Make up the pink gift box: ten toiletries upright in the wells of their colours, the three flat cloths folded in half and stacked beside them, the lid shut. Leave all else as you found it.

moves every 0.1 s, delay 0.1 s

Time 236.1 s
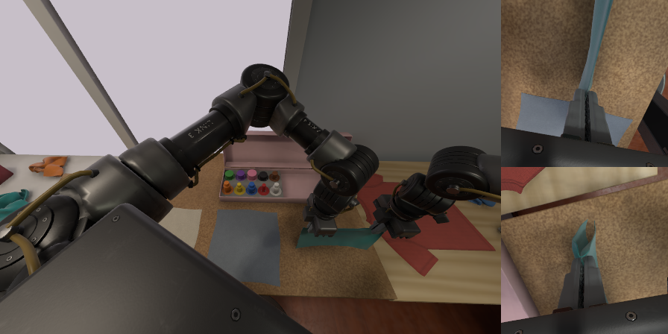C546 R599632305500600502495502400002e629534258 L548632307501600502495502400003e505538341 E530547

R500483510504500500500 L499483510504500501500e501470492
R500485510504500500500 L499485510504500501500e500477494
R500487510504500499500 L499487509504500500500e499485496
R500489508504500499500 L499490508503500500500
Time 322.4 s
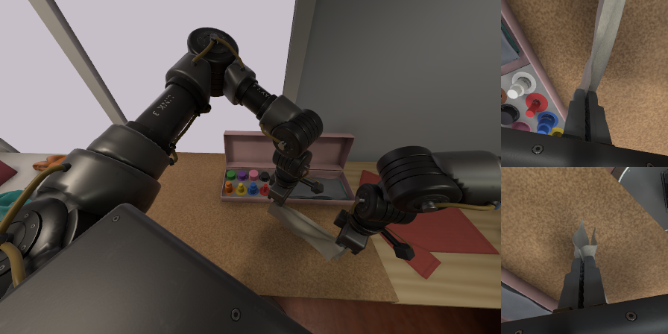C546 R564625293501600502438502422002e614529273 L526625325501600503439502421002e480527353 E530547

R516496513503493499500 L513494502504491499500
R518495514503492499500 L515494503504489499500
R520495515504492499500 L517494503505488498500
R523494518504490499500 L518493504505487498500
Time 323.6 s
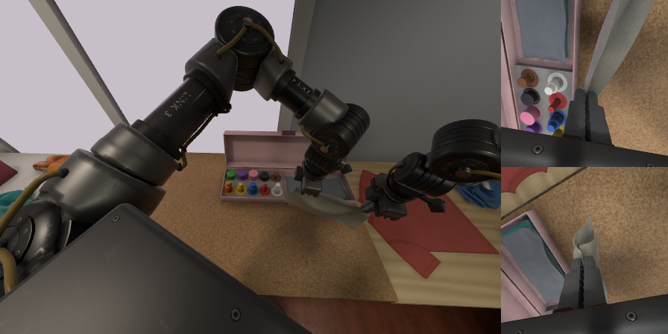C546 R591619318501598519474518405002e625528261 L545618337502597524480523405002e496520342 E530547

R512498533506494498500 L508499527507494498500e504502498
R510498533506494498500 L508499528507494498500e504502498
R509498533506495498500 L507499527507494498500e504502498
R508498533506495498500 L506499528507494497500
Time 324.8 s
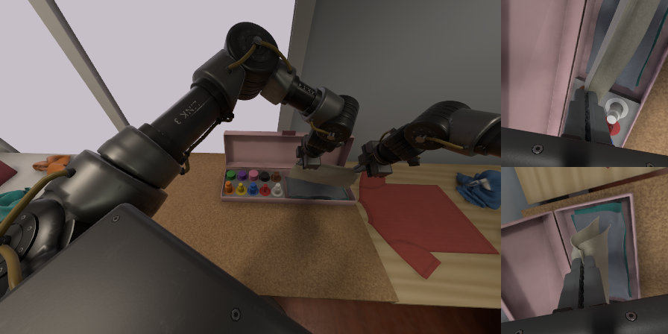C546 R601618359502592540495540409002e614535274 L552619370503590544495544410002e498525343 E530547

R502503532505500500500 L500504521503500500500
R501504529505500500500 L500506519503500500500
R501505526504501499500 L500507517503500500500
R501506523503501499500 L500507515e498513505
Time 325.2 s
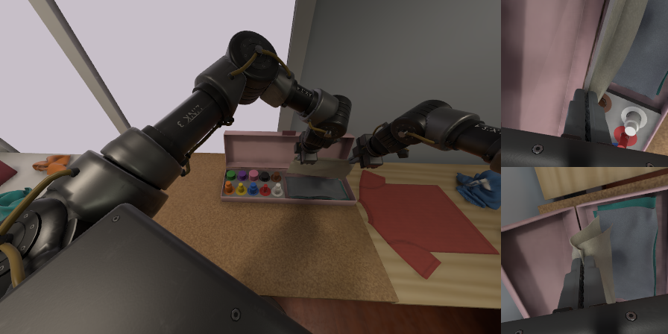C546 R602619371503589545495545411002e607540280 L552621378503588547495547412002e498529344 E530547

R501508521503500500500 L500507514502500500500
R500509519503500500500 L500508513
R501509517 L501507511e499511503
R501509514502500500500 L500507508501500500500e498512504
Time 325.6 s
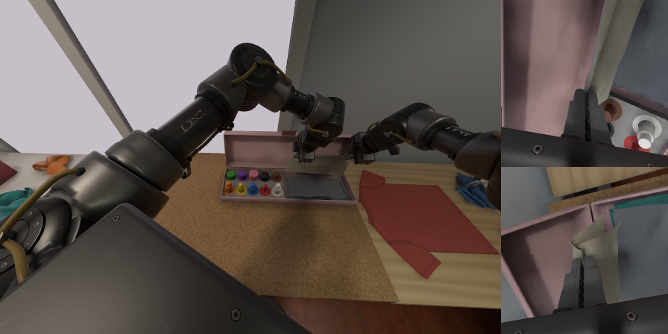C546 R603623379503588548495548412002e600545285 L552624383503587548495548413002e498534345 E530547

R500508512502500500500 L500506507e498512504
R500507509 L500505506
R500506507501500499500 L500504506501500499500
R500505506 L500504504
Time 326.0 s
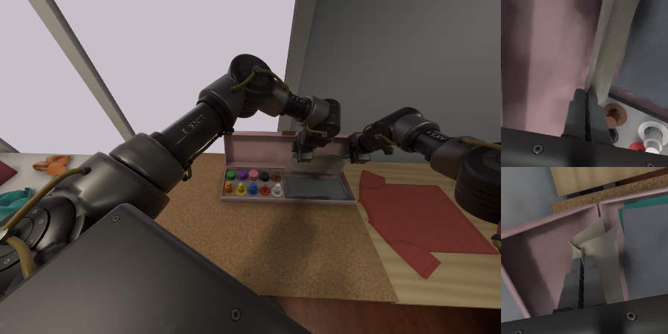C546 R603626383503587549495549413002e595550288 L552627386503587549495549413002e497538347 E530547

R500504505501500500500 L500503503501500500500
hold
L500500501
hold
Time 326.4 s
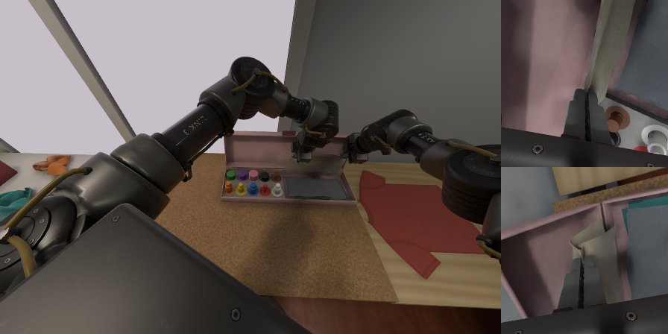C546 R603627384503587550495550414002e593552289 L552627387503587550495550414002e497538347 E530547

hold
R500500500
hold
hold
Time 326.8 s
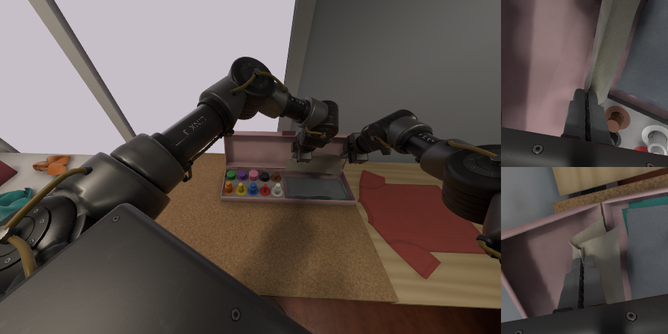C546 R603627384503587550495550414002e593552289 L552628387503587550495550414002e497538347 E530547

L500500499
L501500499
hold
hold
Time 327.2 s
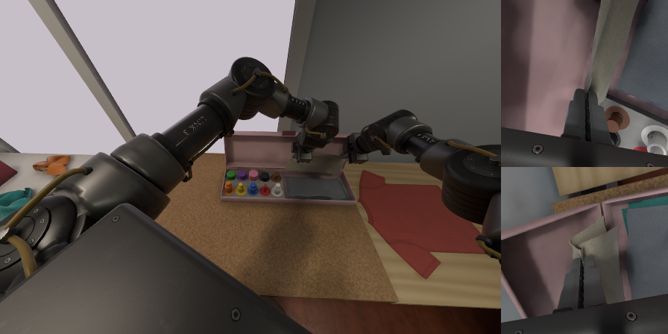C546 R603627384503587550495550414002e593552289 L553628387503587550495550414002e498539347 E530547

hold
hold
hold
hold
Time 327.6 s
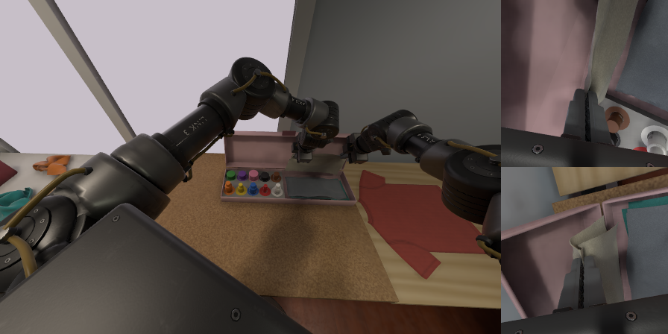C546 R603627384503587550495550414002e593552289 L553628387503587550495550414002e498539347 E530547

hold
hold
hold
hold
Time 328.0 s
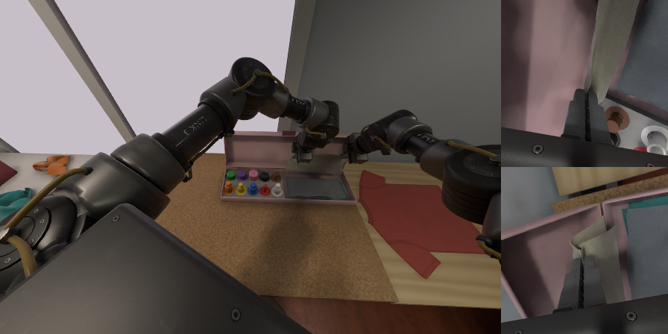C546 R603627384503587550495550414002e593552289 L553628387503587550495550414002e498539347 E530547

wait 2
R500503498 L499502499
R500506497 L499506497
R500509496 L500509495
R500510495 L500510494
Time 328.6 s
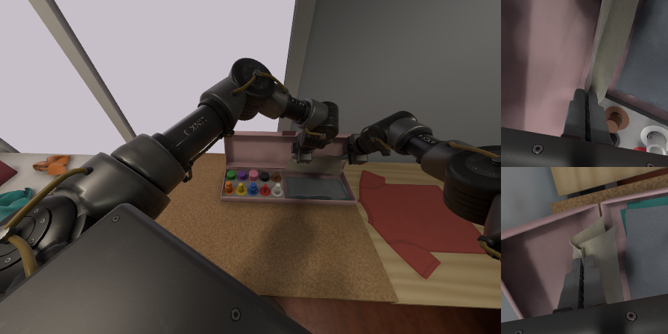C546 R603629384503587550495550414002e594553288 L553629386503587550495550414002e498540347 E530547

R500511492 L500510492
R500510490 L499510490
R500509489 L500509489
R500508489 L500509489
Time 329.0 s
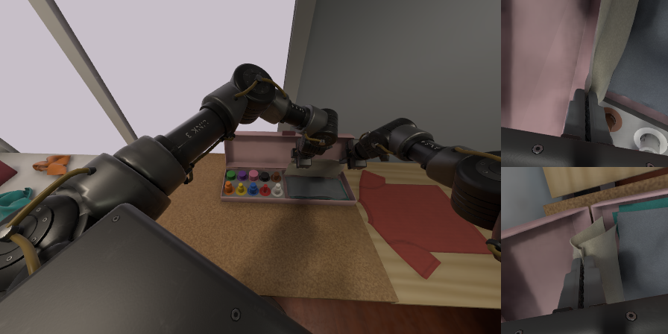C546 R603634380503587550495550414002e600553285 L552633383503587550495550414002e498542347 E530547

R500508489 L500509489
R500508489501500500500 L499509489501500500500
R499509489 L499509489
R499509489501500500500 L499509489501500500500
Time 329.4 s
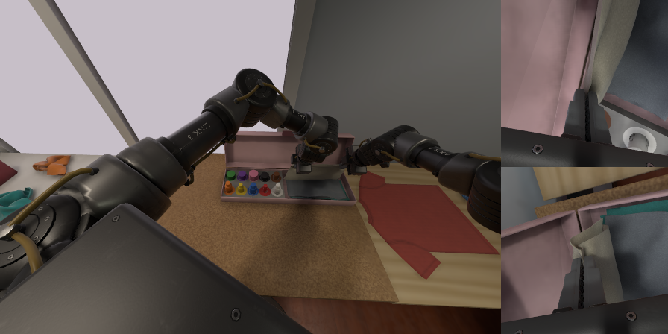C546 R602637376503586551495551414002e605554282 L552637379503586551495551414002e499545346 E530547

R500509490501500500500 L500509489501500500500
R500509490 L500508490
R500509489501500500500 L499509490501500500500
R499509489 L499509490
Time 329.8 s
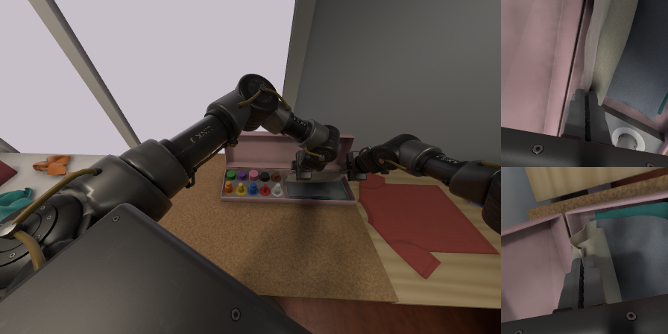C546 R602641372503586552495552415002e610555279 L552641375503586552495552415002e501547345 E530547

R499509489501500500500 L499509489501500500500e507504496
R500509489501500500500 L500508489501499500500
R500509489 L500509489501500500500
R500508490501500500500 L499509490501500500500
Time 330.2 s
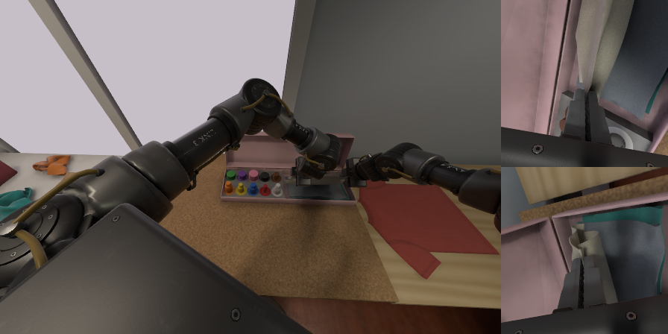C546 R602645367503585553495553415002e613557276 L552644370503585553495553415002e503549344 E530547

R499508490 L499509489
R499509489 L499509488
R500509489501500500500 L500509489501500500500
R500509489 L500508489
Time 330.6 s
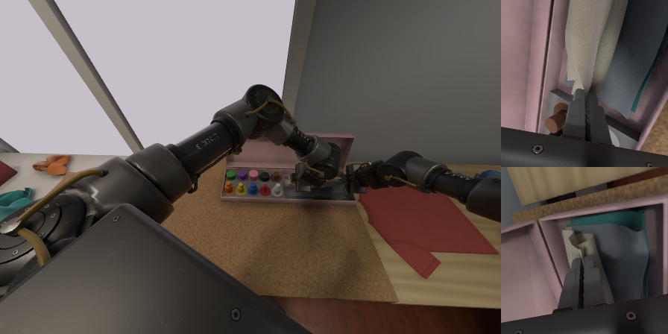C546 R602648363503585553495553416002e617558274 L551648366503585553495553416002e505552342 E530547

R500509489 L499509489
R500509489 L499509489
R499508490 L499508490
R499507491 L499507491501500500500
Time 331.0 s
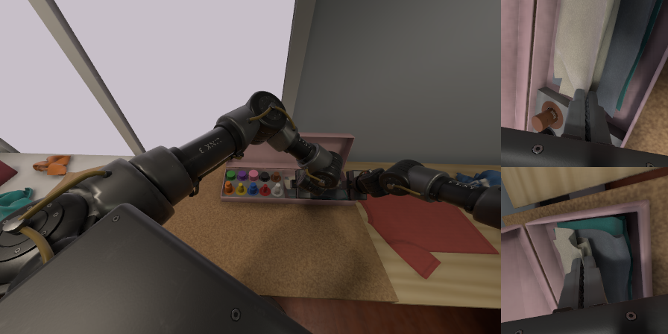C546 R601652359503584554495554416002e619560271 L551652361503584554495554416002e506555341 E530547

R499506492501500500500 L500506492
R500505493 L500506493
R500504494 L500504495
R500504496 L499503496
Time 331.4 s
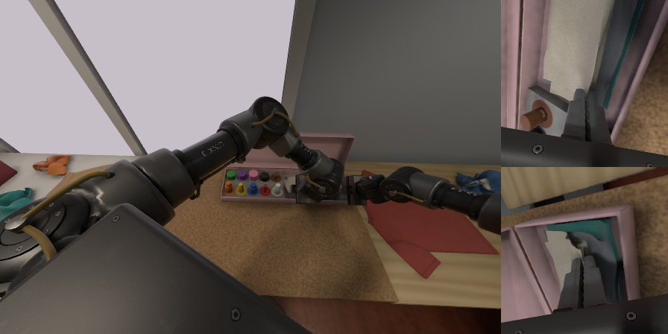C546 R601654356503584555495555416002e621561270 L551654358503584554495555416002e507557340 E530547

hold
R500501499 L499501499
hold
hold
R500499500
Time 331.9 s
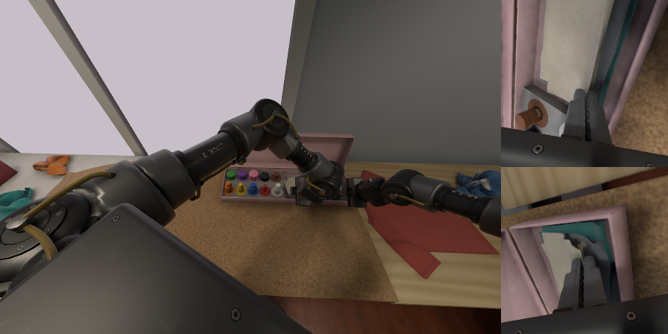C546 R601655355503584555495555416002e621562269 L551655358503584554495555416002e507557340 E530547

hold
hold
R500499500
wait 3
R500499501500500500525 L500499501500500500525
R500498502 L500498502
R500497504 L500497504
R500497504 L500497504
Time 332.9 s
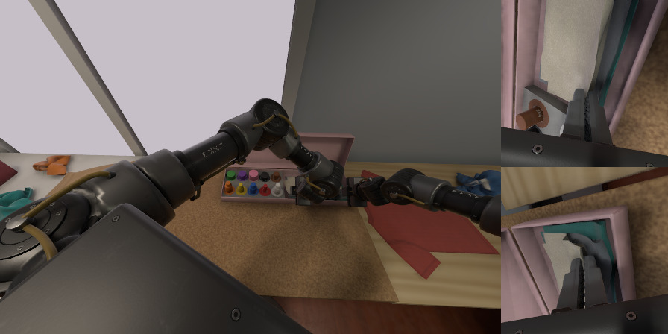C546 R601654355503584554495555416018e621561270 L551655358503584554495555416017e507557340 E530547

R500498503 L500498503
hold
L500499500
hold
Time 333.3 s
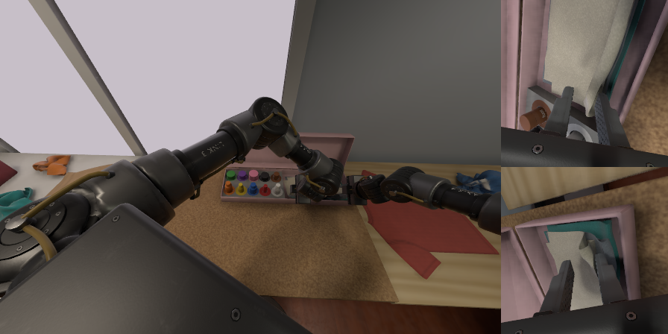C546 R602654356503584555495555416027e620561270 L551654359503584554495555416027e507557340 E530547

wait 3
L500500500
hold
hold
R499497497 L500496497
R499493495 L500492495
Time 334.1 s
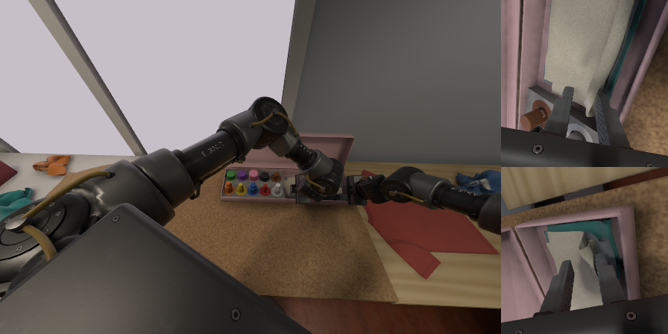C546 R601654356503584554495555416027e621561270 L551654359503584554495555416027e507556340 E530547

R500489493 L500489493
R500487492 L499488492
R500485491 L499487491e504488498
R499485490 L500485490
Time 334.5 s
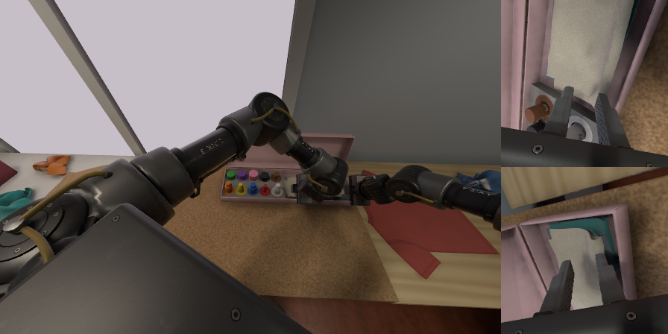C546 R601648353503584555495555416027e623557268 L551648356504584555495555416027e507552340 E530547

R500484488498500500500 L500484488498500500500
R500483487495500500500 L500482487496500500500e500479499
R499484487493500500500 L499484487493500501500e499475499
R499485487492500500500 L499485487492500501500e497476500
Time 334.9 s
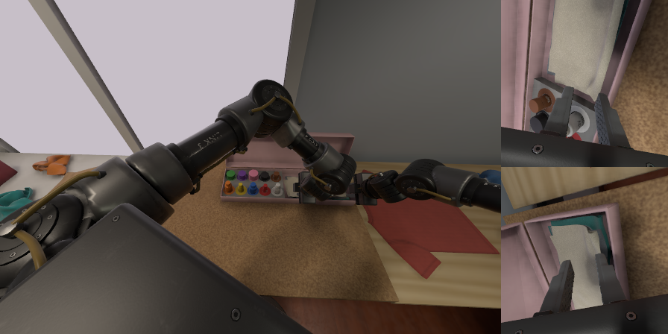C546 R601642348503586550495550414027e625550266 L551642351503586550495550414027e508544339 E530547

R499487487491500500500 L499487487491500501500e493485504
R499487489492500500500 L500487488492500500500e492488505
R499488490493500500500 L499488490493500500500
R499490490493500500500 L499490490493500500500
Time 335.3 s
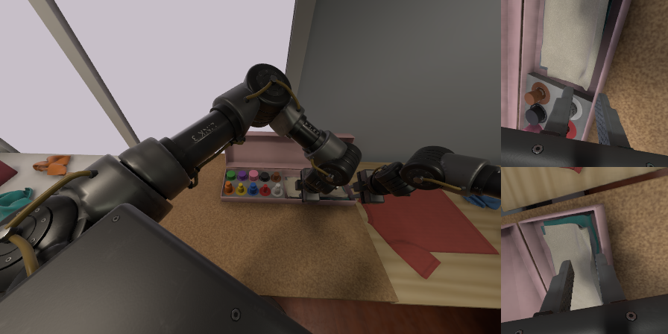C546 R601637343503591541495541409027e624544266 L550637346503591540494540409027e505539341 E530547

R500490491493500500500 L500490491494500501500
R500491492494500501500 L500491492495500501500
R500492493495500501500 L500492493495500500500
R500494494496500500500 L499494494496499500500
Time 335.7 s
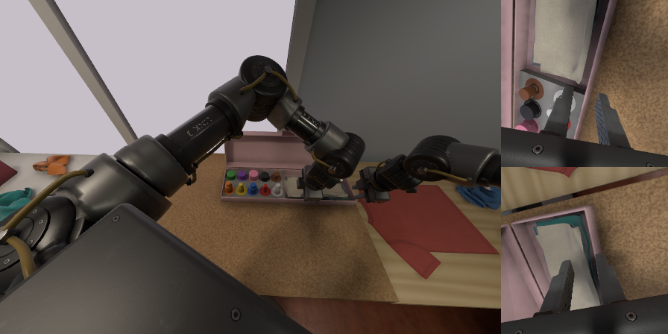C546 R600633340502594533494533406027e623540267 L550633342502594533494533406027e503536342 E530547

hold
R500498499 L500499499499500500500
hold
hold
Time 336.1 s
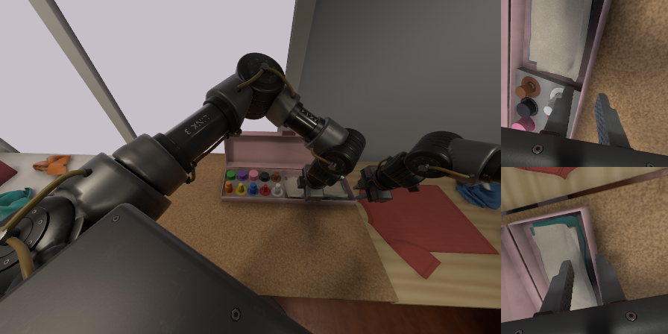C546 R600632339502595531495531405027e623539267 L550632342502595531494531405027e502536343 E530547

hold
L499502505499500500497
R499500500 L498506511498500500490
L497510517496500500500
L497513521494500500494
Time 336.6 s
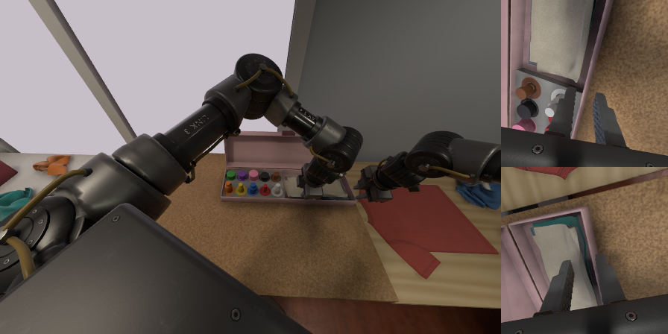C546 R600632339502595531495531405027e623539267 L550634345502596529494529405017e500538345 E530547

R500500500 L497513524494500500500
L497514525494500500496
L497515524494500500500
L498516523494500500495
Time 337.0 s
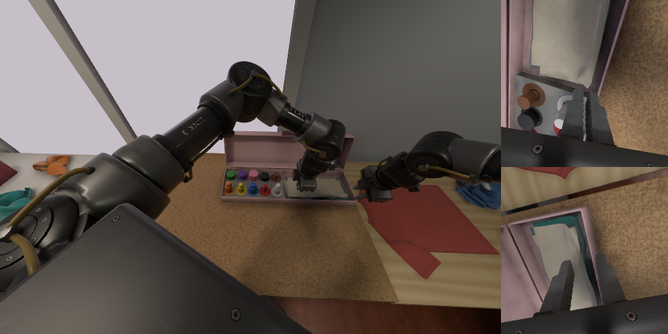C546 R600632339502595531495531405027e623539267 L549640354501598521494521402005e495543349 E530547

L498519521495500500500
L498523518496500500500
L499526512
L499527508
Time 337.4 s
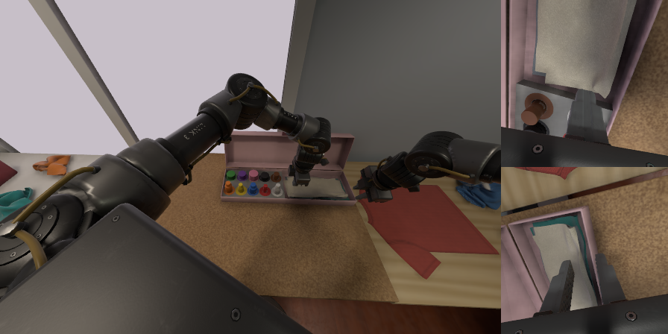C546 R600632339502595531495531405027e623539267 L548648362501599514494514401000e495550349 E530547

L500525504e506515497
L500522502
L501516501
L500511500
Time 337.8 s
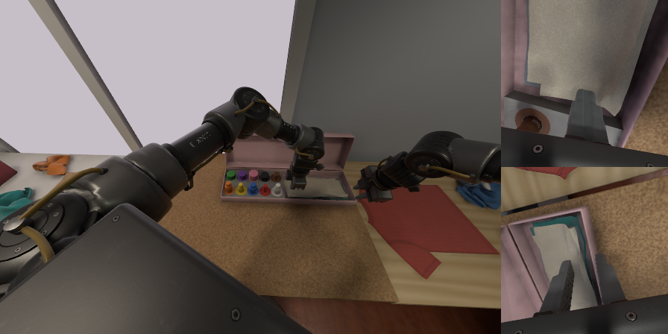C546 R600632339502595531495531405027e623539267 L548658364501599514494514401000e497556348 E530547

L500506500
hold
hold
hold
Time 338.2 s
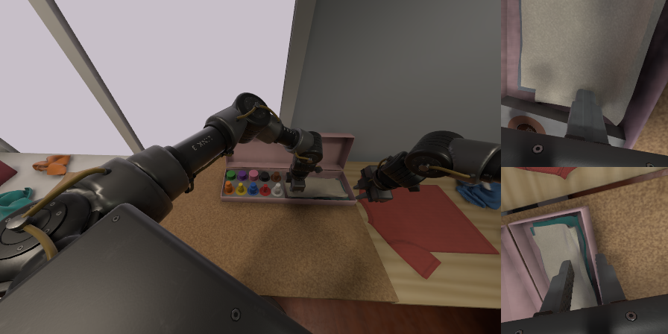C546 R600632339502595531495531405027e623539267 L548660364501599514494514401000e497557348 E530547

L499499498
L499499496
L500500494
L500500494
L500500493
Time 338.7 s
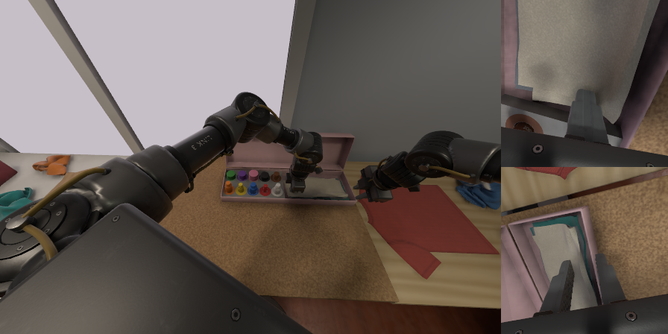C546 R600632339502595531495531405027e623539267 L548660362501599514494514401000e497557348 E530547

L500499494
L500499494
L500500494
L500500494
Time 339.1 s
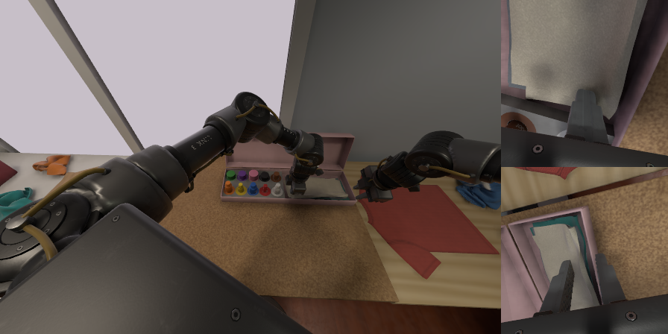C546 R600632339502595531495531405027e623539267 L548660360501599514494514401000e496557348 E530547

L500500494
L499499495
L499499496
hold
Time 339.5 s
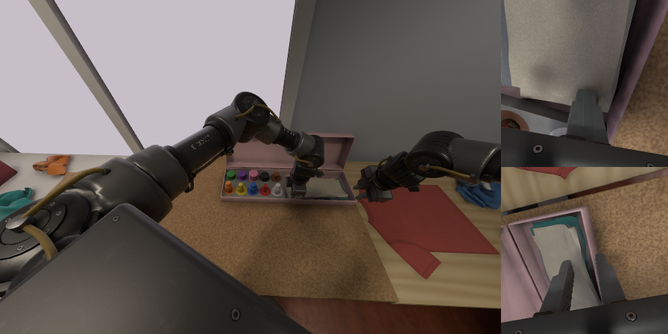C546 R600632339502595531495531405027e623539267 L548660358501599514494514401000e496557348 E530547

L500500499
hold
hold
R500499497 L500493500
R500497494499500500503 L500485500
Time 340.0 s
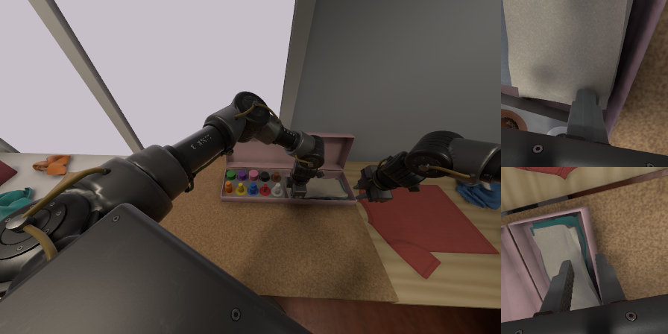C546 R600632338502595531495531405027e623539267 L548659357501599514494514401000e496556348 E530547

R500495491498500500500 L500475500
R501494488498500500506 L499469499
R501494484498500500500 L499462502
R501493482497500500504 L499460504501500500510e495468501
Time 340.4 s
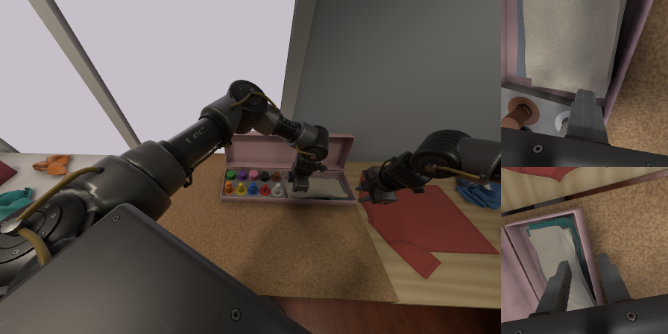C546 R601630334502596529495529404033e625537265 L548647358501599514494514401000e494548350 E530547

R501491480496500500500 L498457507503500500508
R501490478496500500504 L497458510505500500511
R501490476496500500500 L496459512506500500500
R501490476496500500504e506488489 L496459514506500500508
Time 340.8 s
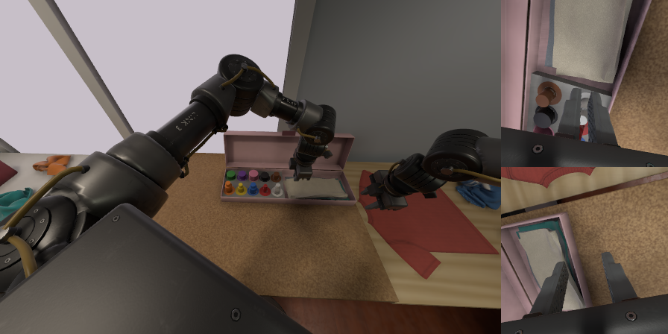C546 R601626325502597524494524403041e627533260 L547630361502598520494520402010e491535350 E530547

R501490477496500501500e506487488 L496459515506500500500
R502490476496500501504 L496459516505500500506
R502490476496500500500 L495462519505500501500
R501490477496500500503 L495464524506500500500
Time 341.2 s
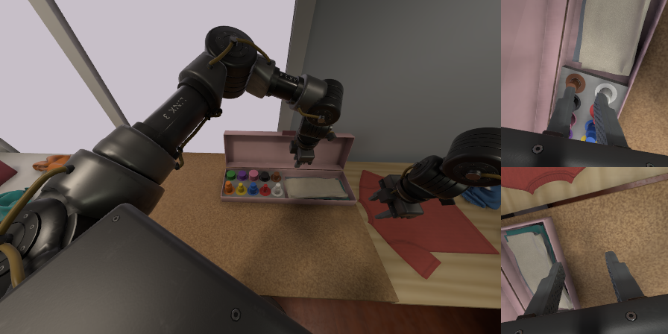C546 R601622315501598519494519402049e630528255 L545613368502596528494528404024e488524349 E530547

R501490478496500500500 L495469530506500500500
R501490479496500500503 L495473535506500500500
R501491481496500500500 L495481538506500500500e497489497
R501493482497500500500 L495486541506500500500
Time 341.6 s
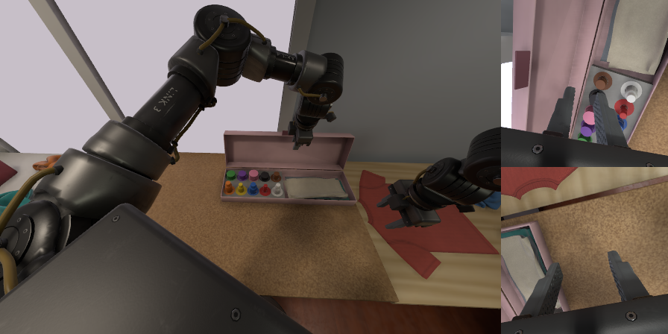C546 R602618307501599514494514401055e632524251 L544602382502594535494535407024e485518348 E530547

R501494484497500500500 L496489541505500500500
R501494486497500500504 L496492538505500500500
R501495489 L497499531504500499500
R500496491498500501500 L497506523503500500500
